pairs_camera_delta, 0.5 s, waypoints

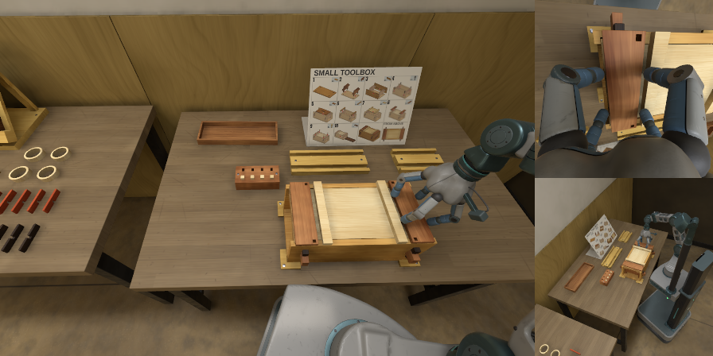R 402 78 650, -23 58 78, -71 -65 28, 92, tips 0 -55 157, 55 0 157, 0 56 157, -56 0 157. Base. Head 22 54. Camera 1540, 0 -59 -81

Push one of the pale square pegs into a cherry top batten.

position x=-4 y=-21 z=-26 grip=-13 thumb thumb_x=+0 thumb_y=+9 thumb_z=+0 index index_x=-9 index_y=+0 index_z=+0 middle middle_x=+0 middle_y=-9 middle_z=+0 ring ring_x=+9 ring_y=+0 ring_z=+0 | base forward=+0 left=+0 turn_left=+0.0
